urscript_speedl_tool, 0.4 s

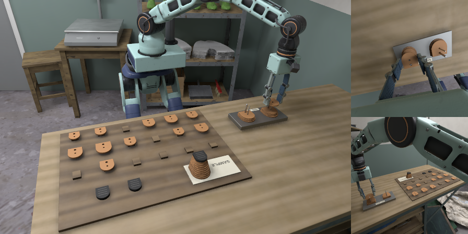R 402 499 881, 0 100 0, -94 0 -34, 50. Base. Camera 1407, 1 56 83, 100 -2 0

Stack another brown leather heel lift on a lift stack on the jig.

speedl(in_tool([0.000, -0.001, 0.052, 0.00, 0.00, 0.00]), a=5)
rq_move(175)
set_base([0.000, 0.000, 0.000])
